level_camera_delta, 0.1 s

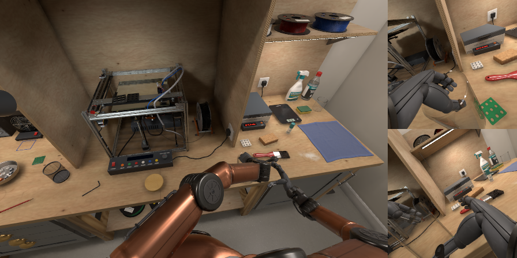R 378 763 426, -90 12 42, 43 0 90, 81, tips 12 -31 89, 18 110 89, 3 111 91, -10 111 88. L 284 729 471, 40 88 24, 53 -1 -85, 32, tips 13 -17 105, 17 -61 105, 3 -61 105, -10 -61 102. Camera 871, 0 72 70, 100 0 0

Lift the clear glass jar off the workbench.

R500500500t500500500i500500500m500500500r500499500 L502499499500500500470t502473492i500514497m500507498r500503500
